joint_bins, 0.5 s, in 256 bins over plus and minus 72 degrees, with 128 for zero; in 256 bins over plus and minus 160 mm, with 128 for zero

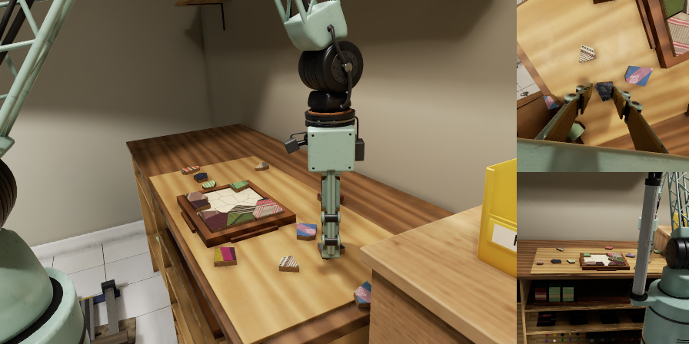R joints 1 30 127 -1 23 -149, 614 -15 847, 0 0 -100, 53 85 -1, 55. Torso joints 35. Base. Camera 236 -559 1230, 37 87 -33, 91 -41 -7

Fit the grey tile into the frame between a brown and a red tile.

128 129 128 128 128 128 22 128 128 128 128
